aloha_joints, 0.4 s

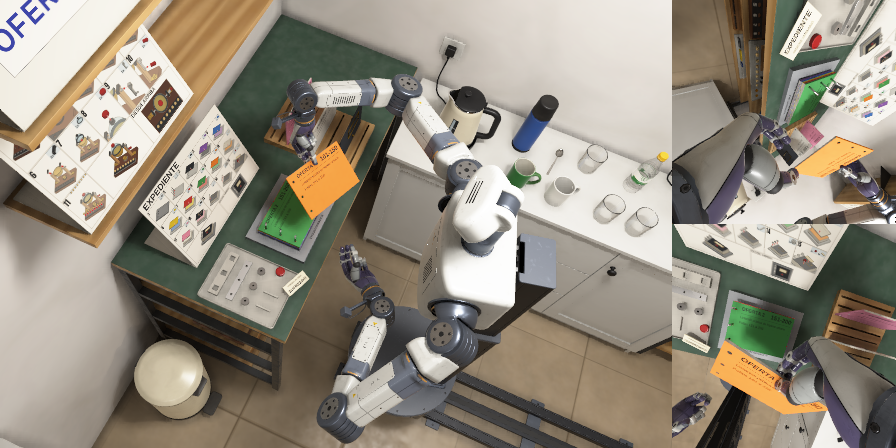R joints 79 57 -67 89 98 -107 68, 492 -294 269, -62 47 -63, 54 -33 -78, 0, tips 15 40 124, 23 54 125, 6 54 124, -10 42 56, -22 42 51. L joints 48 36 -109 132 -39 -47 -104, 335 -80 163, 42 -83 37, -29 26 92, 38, tips 15 -20 124, 24 -73 126, 6 -74 126, -10 -40 66, -22 -39 60. Torso joints 778. Camera 398 645 1703, -1 -46 -89, -98 -17 10
[0.845, 0.629, -1.905, 2.302, -0.685, -0.823, -1.816, 0.40, 0.015, -0.020, 0.124, 0.024, -0.073, 0.126, 0.006, -0.074, 0.126, -0.010, -0.040, 0.066, -0.022, -0.039, 0.060, 1.383, 0.997, -1.171, 1.549, 1.715, -1.862, 1.191, 0.00, 0.015, 0.040, 0.124, 0.023, 0.054, 0.125, 0.006, 0.054, 0.124, -0.010, 0.042, 0.056, -0.022, 0.042, 0.051, 0.778]

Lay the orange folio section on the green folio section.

[0.848, 0.629, -1.905, 2.305, -0.681, -0.825, -1.819, 0.41, 0.015, -0.020, 0.124, 0.024, -0.073, 0.126, 0.006, -0.074, 0.126, -0.010, -0.040, 0.066, -0.021, -0.039, 0.060, 1.289, 0.941, -1.215, 1.660, 1.919, -1.776, 1.478, 0.00, 0.020, 0.079, 0.100, 0.018, 0.031, 0.113, 0.005, 0.034, 0.112, -0.010, 0.043, 0.056, -0.021, 0.042, 0.051, 0.777]
